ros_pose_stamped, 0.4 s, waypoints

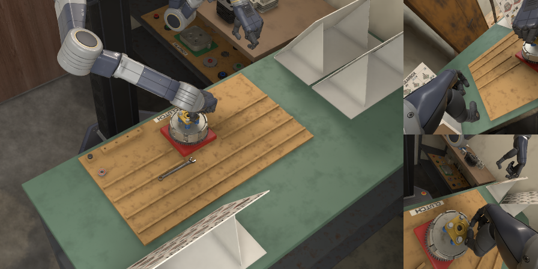R 463 -10 108, -1 3 -100, -43 90 3, 0, tips 17 35 106, 19 56 108, 7 45 63, -10 43 57, -22 42 52. L 363 259 202, 0 0 -100, -100 0 0, 24, tips 16 -20 106, 16 -74 108, 6 -44 74, -10 -40 66, -22 -39 59. Base. Camera 1306 -699 1303, -49 42 -76, 61 79 3
right_pose: {position: {x: 0.4629, y: -0.0099, z: 0.1077}, orientation: {x: 0.223, y: -0.975, z: -0.015, w: 0.004}}
right_gripper: {position: 0.0002}
right_thumb: {thumb_x: 0.0173, thumb_y: 0.0354, thumb_z: 0.1058}
right_index: {index_x: 0.0185, index_y: 0.0562, index_z: 0.1077}
right_middle: {middle_x: 0.0066, middle_y: 0.0449, middle_z: 0.0634}
right_ring: {ring_x: -0.0103, ring_y: 0.0427, ring_z: 0.0568}
right_little: {little_x: -0.0217, little_y: 0.0416, little_z: 0.0515}
left_pose: {position: {x: 0.3625, y: 0.2588, z: 0.2023}, orientation: {x: -0.709, y: 0.705, z: -0.002, w: 0.000}}
left_gripper: {position: 0.0240}
left_thumb: {thumb_x: 0.0161, thumb_y: -0.0202, thumb_z: 0.1064}
left_index: {index_x: 0.0163, index_y: -0.0744, index_z: 0.1079}
left_middle: {middle_x: 0.0062, middle_y: -0.0439, middle_z: 0.0739}
left_ring: {ring_x: -0.0097, ring_y: -0.0405, ring_z: 0.0661}
left_little: {little_x: -0.0215, little_y: -0.0390, little_z: 0.0595}
base: {forward: 0.0000, left: 0.0000, turn_left: 0.000}

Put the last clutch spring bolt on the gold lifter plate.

right_pose: {position: {x: 0.4640, y: -0.0122, z: 0.1083}, orientation: {x: -0.053, y: -0.998, z: -0.019, w: -0.001}}
right_gripper: {position: 0.0000}
right_thumb: {thumb_x: 0.0193, thumb_y: 0.0434, thumb_z: 0.1018}
right_index: {index_x: 0.0205, index_y: 0.0473, index_z: 0.1028}
right_middle: {middle_x: 0.0066, middle_y: 0.0451, middle_z: 0.0630}
right_ring: {ring_x: -0.0102, ring_y: 0.0429, ring_z: 0.0556}
right_little: {little_x: -0.0213, little_y: 0.0417, little_z: 0.0512}
left_pose: {position: {x: 0.3626, y: 0.2589, z: 0.2022}, orientation: {x: -0.709, y: 0.705, z: -0.002, w: 0.001}}
left_gripper: {position: 0.0244}
left_thumb: {thumb_x: 0.0161, thumb_y: -0.0201, thumb_z: 0.1064}
left_index: {index_x: 0.0159, index_y: -0.0745, index_z: 0.1082}
left_middle: {middle_x: 0.0062, middle_y: -0.0439, middle_z: 0.0740}
left_ring: {ring_x: -0.0098, ring_y: -0.0405, ring_z: 0.0662}
left_little: {little_x: -0.0213, little_y: -0.0390, little_z: 0.0595}
